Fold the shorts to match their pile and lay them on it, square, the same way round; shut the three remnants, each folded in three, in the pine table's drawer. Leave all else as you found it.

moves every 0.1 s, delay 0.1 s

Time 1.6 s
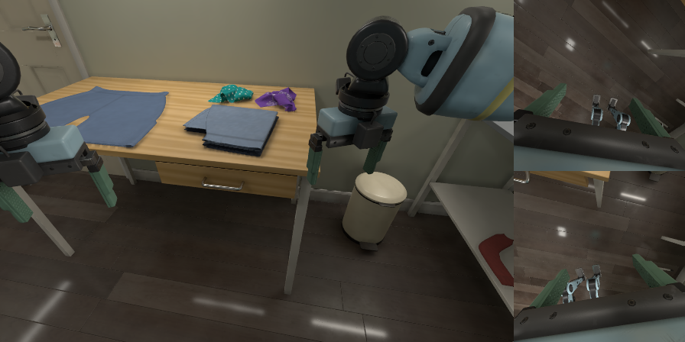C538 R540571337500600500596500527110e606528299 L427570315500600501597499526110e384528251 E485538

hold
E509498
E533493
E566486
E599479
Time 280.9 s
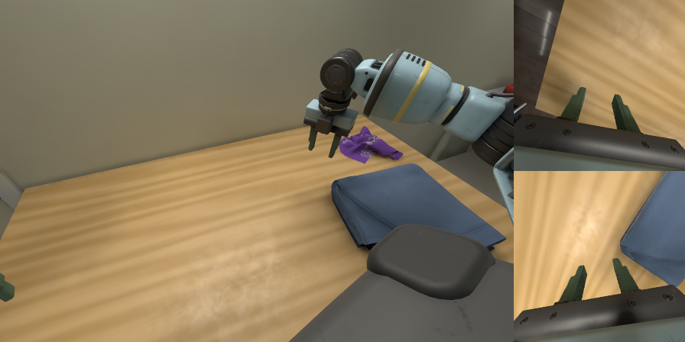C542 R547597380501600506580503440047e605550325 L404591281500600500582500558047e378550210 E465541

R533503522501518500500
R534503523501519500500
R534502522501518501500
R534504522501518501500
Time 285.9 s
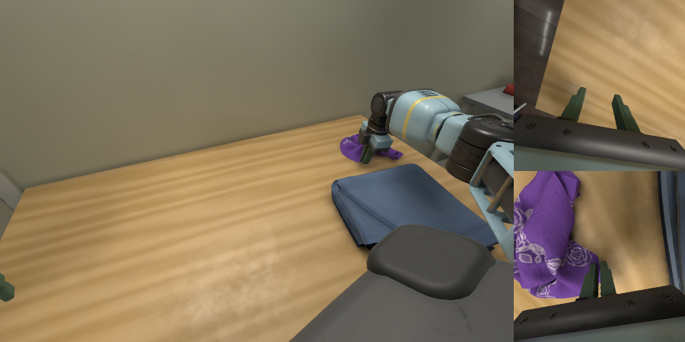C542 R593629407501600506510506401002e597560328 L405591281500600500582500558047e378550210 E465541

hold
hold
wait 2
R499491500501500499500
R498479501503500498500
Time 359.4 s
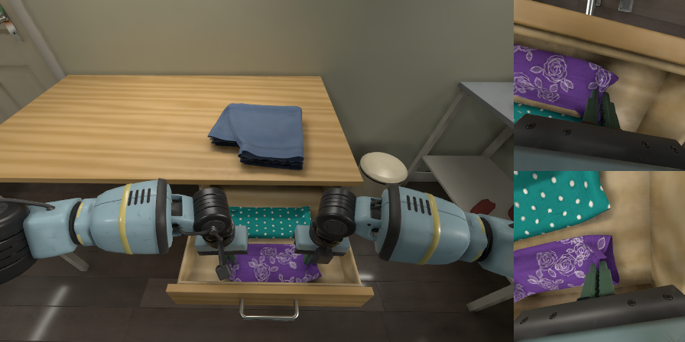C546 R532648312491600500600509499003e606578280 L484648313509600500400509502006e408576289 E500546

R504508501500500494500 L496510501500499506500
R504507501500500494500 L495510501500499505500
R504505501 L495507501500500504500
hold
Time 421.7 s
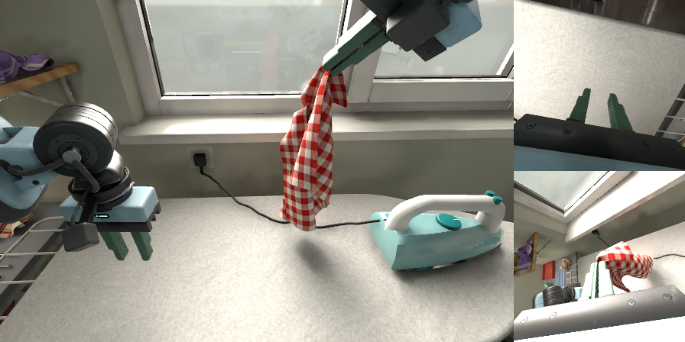C535 R523517332452566557585551512002e612517275 L449587312500600500400500501031e382546277 E500534

hold
hold
hold
hold
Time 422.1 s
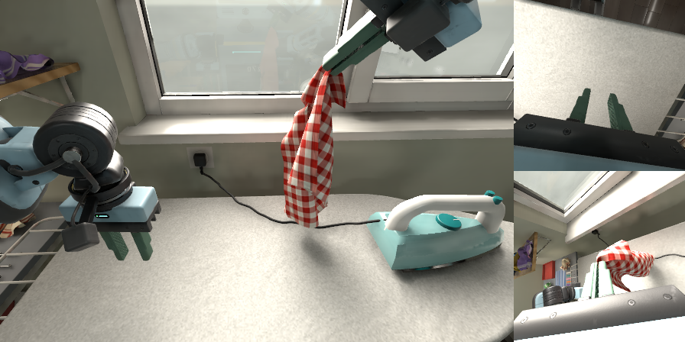C535 R523517332452566557585551512002e612517275 L449587312500600500400500501031e382546277 E500534

hold
hold
hold
hold
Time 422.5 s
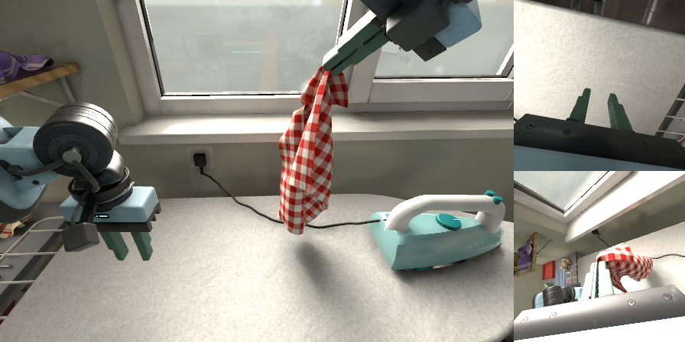C535 R523517332452566557585551512002e612517275 L449587312500600500400500501031e382546277 E500534

hold
B497500500
B491500500
B483499500
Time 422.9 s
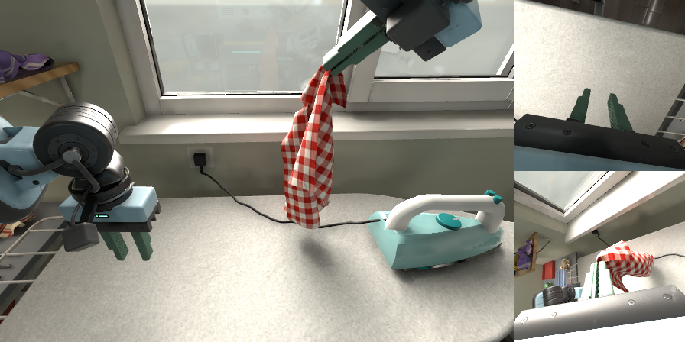C535 R523517332452567557585551512002e612517275 L449587312500600500400500501031e382546277 E500534

B474499500
B465498500
B458498500
B451498500
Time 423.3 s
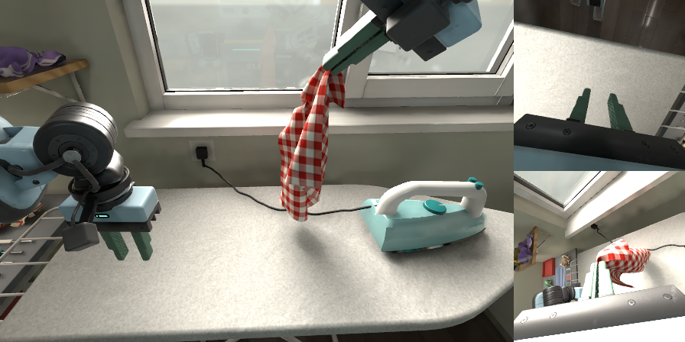C535 R523517332452567557585551512002e612517277 L449587312500600500400500501031e382546279 E500534

B445498500
B440498500
B435497500
B432497500
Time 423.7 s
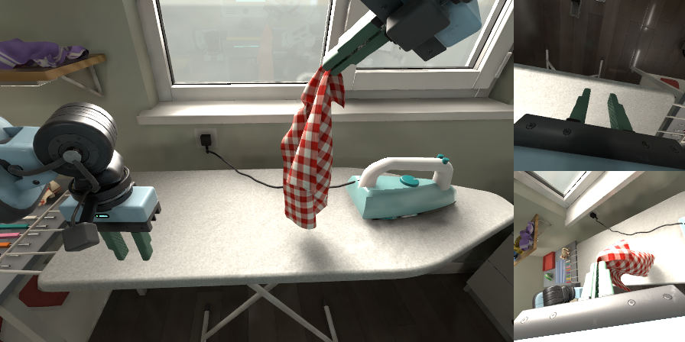C535 R523517332452567557585551512002e612517278 L449587312500600500400500501031e382546280 E500534

B430497501
B428497501
B429497500
B430497500
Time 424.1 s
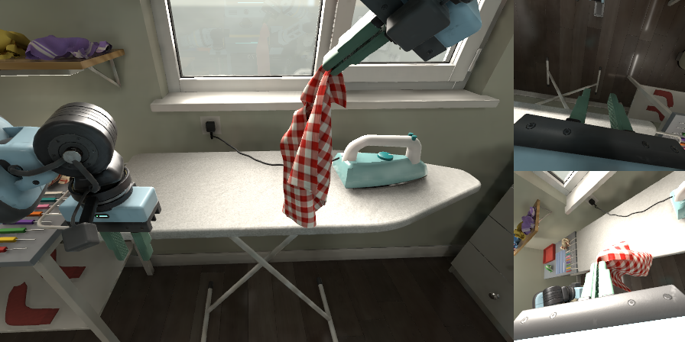C535 R523517332452566557585551512002e612518275 L449587312500600500400500501031e382546277 E500534

B432497500
B435497500
B440498500
B445498500
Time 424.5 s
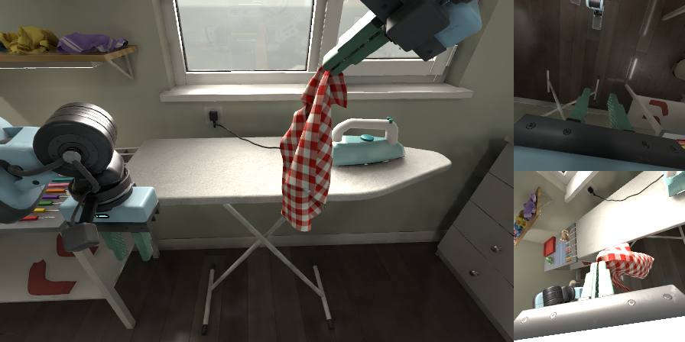C535 R523517332452566557585551512002e612518278 L449587312500600500400500501031e381546281 E500534

B451498500
B458498500
B466498500
B474499500
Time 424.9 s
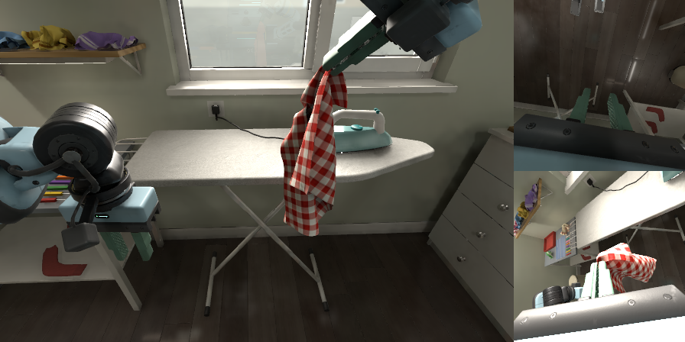C535 R523517332452566557585551512002e612518277 L449587312500600500400500501031e381546279 E500534

B482499500
B491500500
B497501502
B497503505
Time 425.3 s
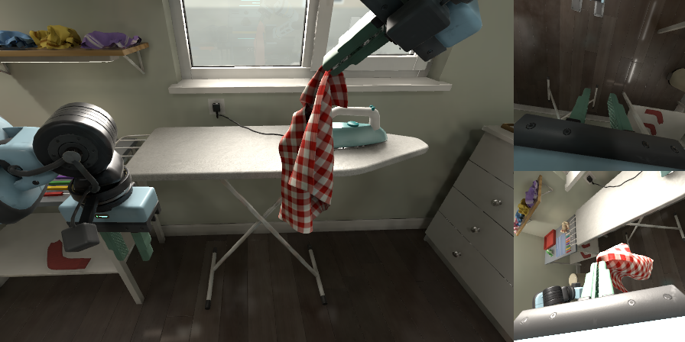C535 R523516332452566557585551512002e612518275 L449587312500600500400500501031e382546278 E500534

B493506510
B488510516
B484513522
B481515527
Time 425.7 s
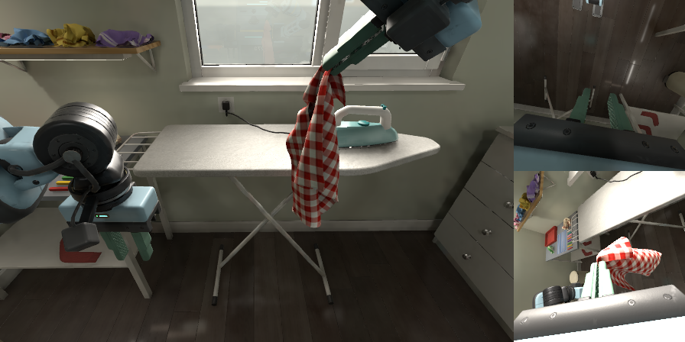C535 R523517332452566557585551512002e613517275 L449587312500600500400500501031e383546279 E500534

B478518532
B474521536
B471523541
B468525545
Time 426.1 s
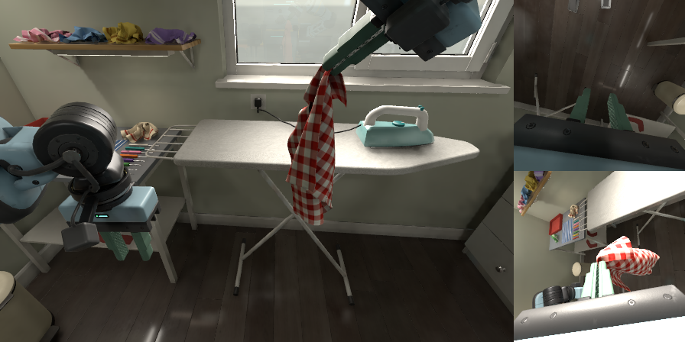C535 R523517332452567557585551512002e612517275 L449587312500600500400500501031e382546277 E500534

B465528549
B462530552
B460531555
B457532559
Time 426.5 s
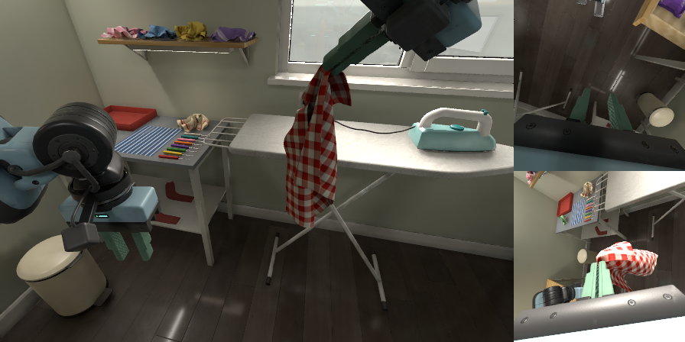C535 R523517332452567557585551512002e616517274 L449587312500600500400500501031e385546281 E500534

B456534561
B454535563
B453536565
B452536567
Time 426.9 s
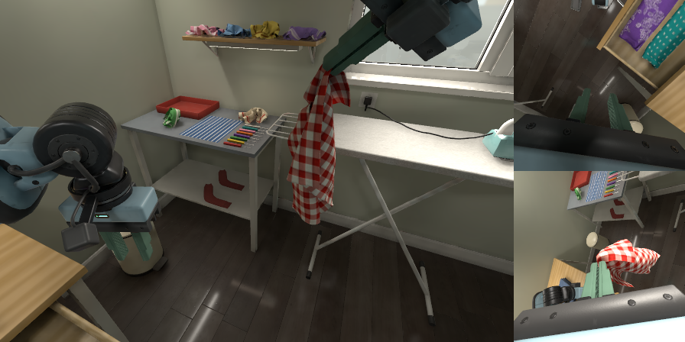C535 R523517332452567557585551512002e616517274 L449587312500600500400500501031e386546282 E500534

B452537567
B451537567
B451537567
B452536566
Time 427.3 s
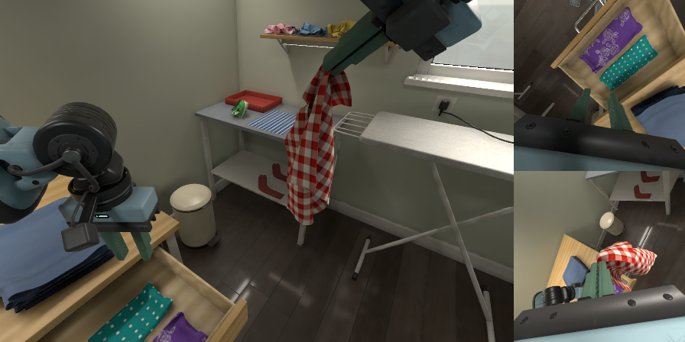C535 R523517332452567557585551512002e616517274 L449587312500600500400500501031e386546282 E500534

B452536566
B453536565
B455535563
B457533560
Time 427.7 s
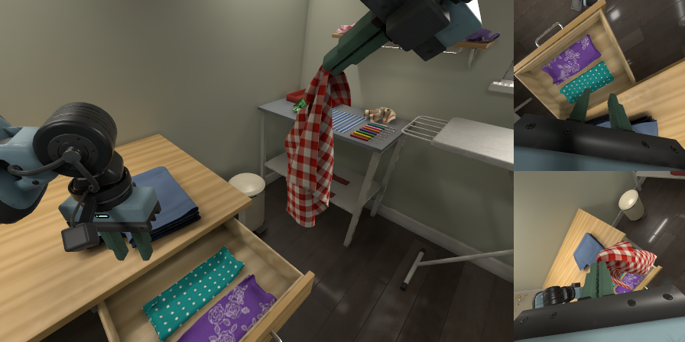C535 R523517332452567557585551512002e616517274 L449587312500600500400500501031e386546282 E500534

B459532558
B461531555
B463529551
B466526547
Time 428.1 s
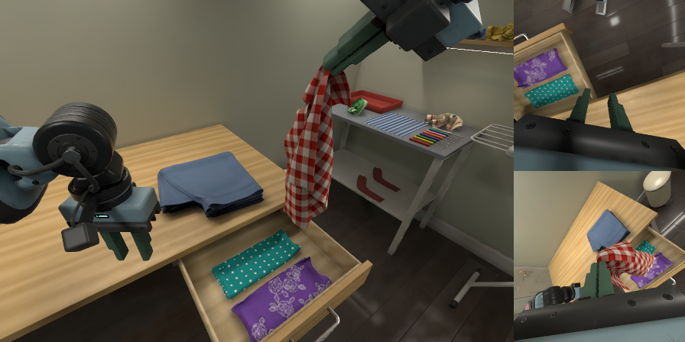C535 R523517332452567557585551512002e612517275 L449587312500600500400500501031e382546277 E500534

B469524543
B472522539
B476520534
B479517530
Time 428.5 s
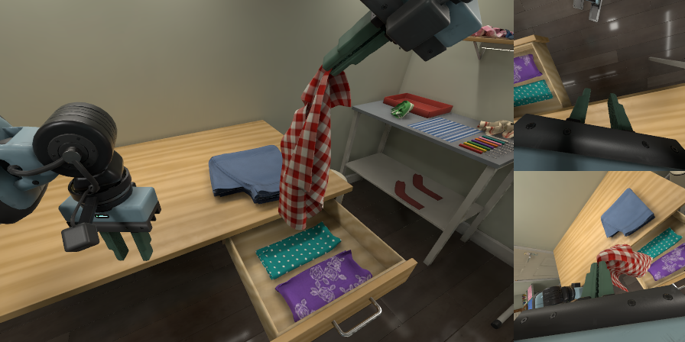C535 R523517332452567557585551512002e612517275 L449587312500600500400500501031e382546277 E500534

B483514525
B487511520
B490508514
B494505509
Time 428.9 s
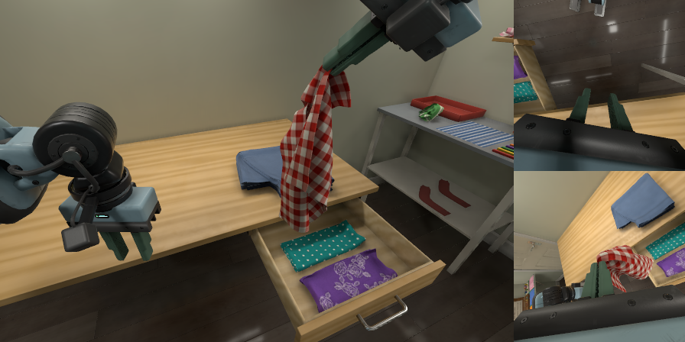C535 R523517332452567557585551512002e613517275 L449587312500600500400500501031e383546279 E500534

B498503504
B502504502
B506507504
B510513508
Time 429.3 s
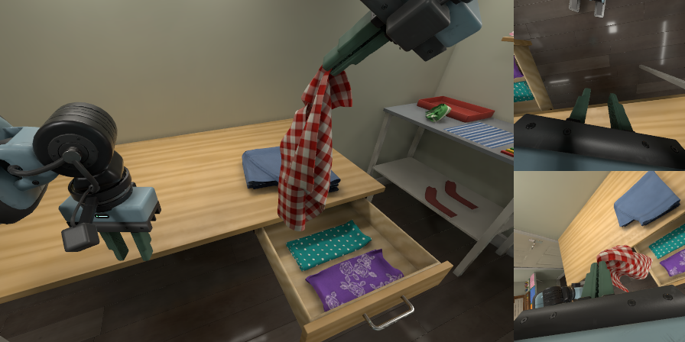C535 R523517332452566557585551512002e612517275 L449587312500600500400500501031e382546277 E500534

B514518512
R497500501 B517523516
B520528519
B523532521
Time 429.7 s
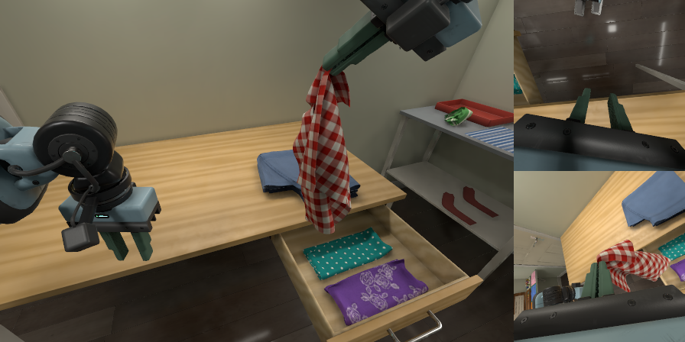C535 R523517332452566557585551512002e614517273 L449587312500600500400500501031e383546277 E500534

B526534522
B527535523
B528537524
B528538525
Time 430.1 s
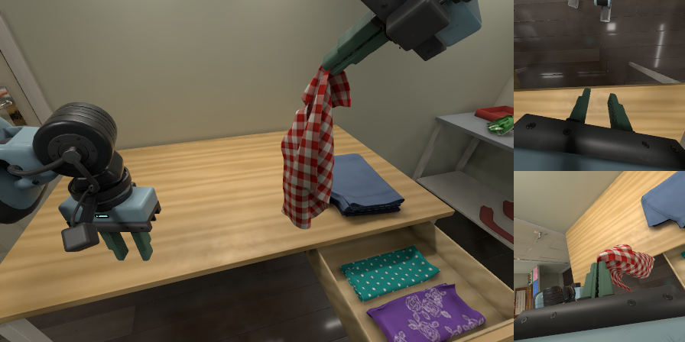C535 R523517332452567557585551512002e615517272 L449587312500600500400500501031e384546276 E500534

B528537525
B527536524
B526534523
B524532521
